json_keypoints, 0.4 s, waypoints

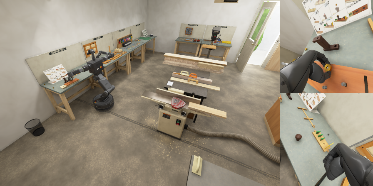R 336 -431 1067, 0 0 -100, 88 47 0, 0, tips 21 44 80, 17 48 125, 6 44 75, -10 40 67, -22 38 60. L 385 392 907, 0 0 -100, -83 -56 0, 19, tips 14 -31 123, 24 -65 125, 6 -64 124, -10 -41 60, -21 -40 55. Base. Camera -1995 1817 2289, 37 -71 -59, -89 -45 -1
{"right": {"points": [335.7, -430.9, 1187.4, 326.9, -435.3, 1067.4, 344.5, -425.8, 1067.4], "thumb": [21.3, 44.4, 80.0], "index": [17.1, 48.4, 124.7], "middle": [6.2, 43.8, 74.6], "ring": [-9.8, 40.4, 66.6], "little": [-22.2, 38.3, 60.1]}, "left": {"points": [384.1, 392.6, 1027.2, 368.7, 381.6, 907.1, 400.6, 403.3, 907.2], "thumb": [14.0, -30.9, 123.4], "index": [23.8, -65.3, 124.7], "middle": [6.3, -63.6, 123.7], "ring": [-9.5, -40.8, 60.3], "little": [-20.8, -40.0, 54.8]}, "base": [0.0, 0.0, 0.000]}

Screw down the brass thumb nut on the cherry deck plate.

{"right": {"points": [335.8, -430.5, 1187.5, 326.9, -434.8, 1067.5, 344.5, -425.3, 1067.5], "thumb": [21.4, 44.4, 80.4], "index": [17.6, 48.5, 124.6], "middle": [6.3, 43.7, 75.0], "ring": [-9.7, 40.3, 66.9], "little": [-22.2, 38.3, 60.0]}, "left": {"points": [385.0, 393.0, 1026.9, 372.7, 392.7, 906.9, 396.0, 393.3, 906.8], "thumb": [19.2, -57.1, 113.4], "index": [21.6, -52.4, 120.7], "middle": [5.3, -54.6, 120.7], "ring": [-9.5, -41.7, 56.7], "little": [-21.1, -40.8, 51.5]}, "base": [0.0, 0.1, 0.000]}
